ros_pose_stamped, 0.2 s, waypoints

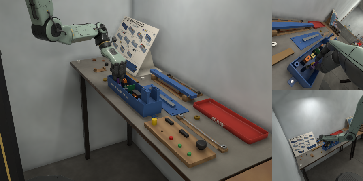R 496 44 68, 0 -6 -100, 18 -98 5, 0, tips 10 43 148, 22 68 150, 8 54 75, -14 52 68. Base. Camera -225 -1154 671, 51 74 -43, 83 -56 2
pose: {position: {x: 0.4964, y: 0.0438, z: 0.0678}, orientation: {x: 0.995, y: 0.091, z: -0.003, w: 0.028}}
gripper: {position: 0.0000}
thumb: {thumb_x: 0.0103, thumb_y: 0.0429, thumb_z: 0.1480}
index: {index_x: 0.0217, index_y: 0.0676, index_z: 0.1505}
middle: {middle_x: 0.0080, middle_y: 0.0544, middle_z: 0.0753}
ring: {ring_x: -0.0141, ring_y: 0.0518, ring_z: 0.0677}
base: {forward: 0.0000, left: 0.0000, turn_left: 0.000}

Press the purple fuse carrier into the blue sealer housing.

pose: {position: {x: 0.4964, y: 0.0438, z: 0.0658}, orientation: {x: 0.995, y: 0.091, z: -0.003, w: 0.027}}
thumb: {thumb_x: 0.0156, thumb_y: 0.0565, thumb_z: 0.1447}
index: {index_x: 0.0241, index_y: 0.0534, index_z: 0.1453}
middle: {middle_x: 0.0080, middle_y: 0.0530, middle_z: 0.0765}
